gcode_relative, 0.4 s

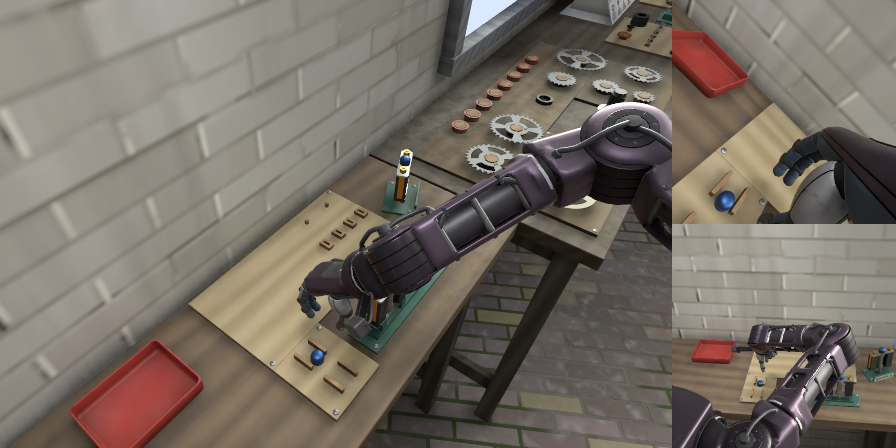R 560 7 969, 0 -1 -100, 97 25 0, 33, tips 12 16 104, 20 62 105, 5 62 105, -8 33 55, -18 33 50. Base. Camera 263 254 1536, 53 -47 -70, -66 -75 1

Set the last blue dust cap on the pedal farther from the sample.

G91 G1 X-0.6 Y15.6 Z-54.3 A0.0 B0.0 C0.0 S33.4
